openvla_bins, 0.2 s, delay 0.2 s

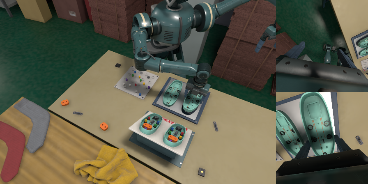R 307 34 1044, 0 63 77, 87 38 -32, 79. L 678 -233 994, 0 63 78, -96 23 -18, 110. Base. Camera 897, -1 -63 -77

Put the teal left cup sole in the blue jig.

128 128 128 128 128 128 159 128 128 128 128 128 128 255 128 128 128
